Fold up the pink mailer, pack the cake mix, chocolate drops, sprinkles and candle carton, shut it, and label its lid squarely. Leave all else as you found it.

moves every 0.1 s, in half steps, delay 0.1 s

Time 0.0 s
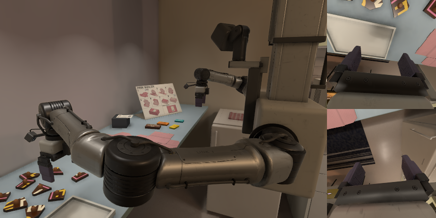C514 R558567538500600500538500593094e634540561 L424584383500600500538500593094e486550331

hold
R500498500 L500498500
R500490500e500490500 L500490500e500490500
R500478500e500478500 L500478500e500478500
R500468500e500468500 L500468500e500468500
R500462500e500462500 L500462500e500462500
R500454500e500456500 L500454500e500456500
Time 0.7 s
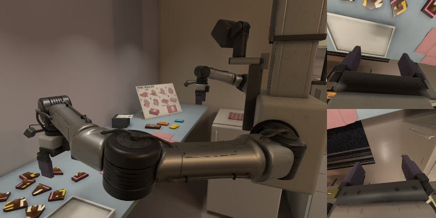C514 R558563538500600500538500593094e634536561 L424580383500600500538500593094e486546331

R500448500e498452500 L500448500e500452502
R500450500e498454500 L500450500e500454502
R500456500e500458500 L500456500e500458500
R500458500e500458500 L500458500e500458500
R500458500e500458500 L500458500e500458500
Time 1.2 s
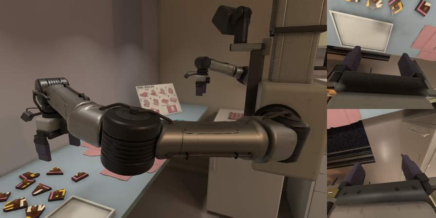C514 R558549538500600500538500593094e634521560 L424566383500600500538500593094e486532331

R500460500e500458500 L500460500e500460500
R500460500e500458500 L500460500e500458500
R500458500e500458500 L500458500e500458500
R500458500e500458500 L500458500e500458500
R500458500e500458500 L500460500e500458500
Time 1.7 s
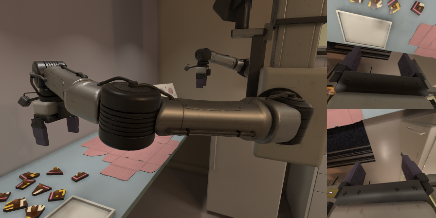C514 R558537538500600500538500593094e634510560 L424554383500600500538500593094e486520331

R500458500e500458500 L500458500e500458500
R500458500e500458500 L500458500e500458500
R500458500e500458500 L500458500e500458500
R500460500e500460500 L500460500e500460500
R500462500e500462500 L500462500e500462500
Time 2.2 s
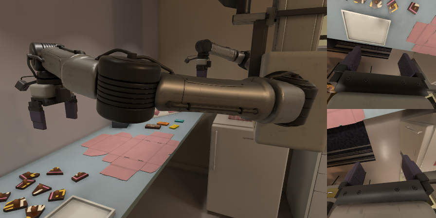C514 R558526538500600500538500593094e634499560 L424543383500600500538500593094e486509331

R500462500e500462500 L500462500e500462500
R500462500e500462500 L500462500e500462500
R500464500e500462500 L500462500e500462500
R500464500e500462500 L500464500e500462500
R500466500e500464500 L500468500e500464500
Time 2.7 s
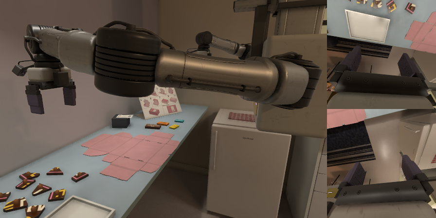C514 R558516538500600500538500593094e634488560 L424533383500600500538500593094e486499331

R500474500e502468500 L500474500e500468498
R500486500e502480502 L500484500e500480498
hold
hold
hold
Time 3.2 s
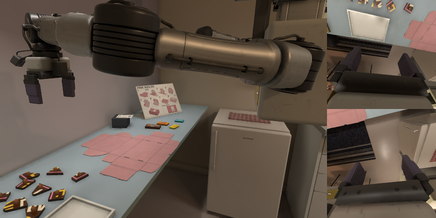C514 R558511538500600500538500593094e634484561 L424528383500600500538500593094e486494331

hold
hold
B502500500
B511500499
B524500497
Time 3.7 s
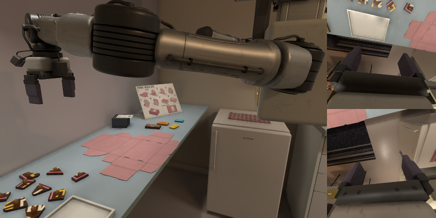C514 R558511538500600500538500593094e633484561 L424528383500600500538500593094e484494332

B538500495
B549500493
B557501492
B560501492
B561501492
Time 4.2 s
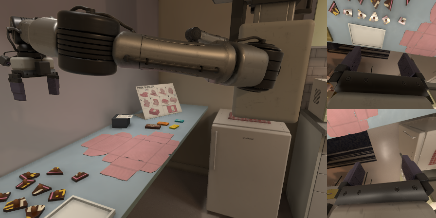C514 R538511548500600500540500592094e612484570 L401528396500600500540500592094e458494345

B557501493
B550501494
B540502495
L502502498 B527502496
B513500498
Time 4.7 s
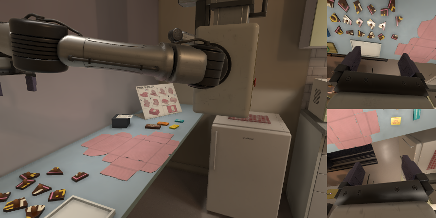C514 R516511560500600500542500591094e592484579 L375528411500600500542500591094e433494357

hold
hold
hold
hold
hold
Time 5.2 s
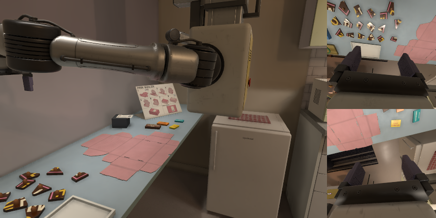C514 R515511561500600500542500591094e592484579 L374528412500600500542500591094e433494357

hold
hold
R498500502
R496502501
R491504503502500498500
R487508506504500499500
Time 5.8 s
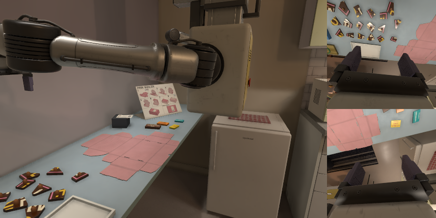C514 R514511561500600500542500591094e591483579 L373528412500600500542500591094e433494357

R483510507e483500503
R478512508504500499500e479506506
R474514510506500499500e475504506
R470518509506500499500e471502505
R468522509506500499500e469502505
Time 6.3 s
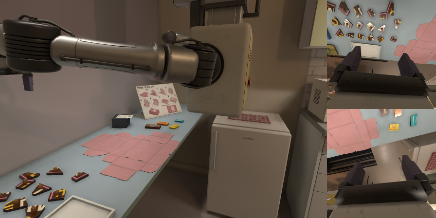C514 R509515563501600505542495590094e585484581 L373528412500600500542500591094e433494357

R464526508506498499500e464508506
R460530507506498499500e460514507
R456534507504498501500e456518507
R455540504504498501500e456520507
R453546502504496501500e454528506
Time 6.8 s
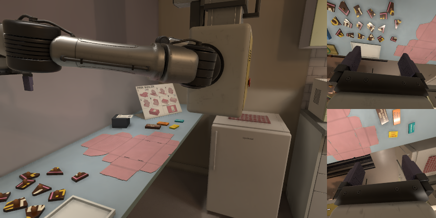C514 R498523565502600509541491591094e574487582 L373528412500600500542500591094e432494357

R453550500e451530504
R454554498502498500500e457538505
R454556494502496500500e453540502
R457562492500496502500e459548501
R461564491498498502500e464552500
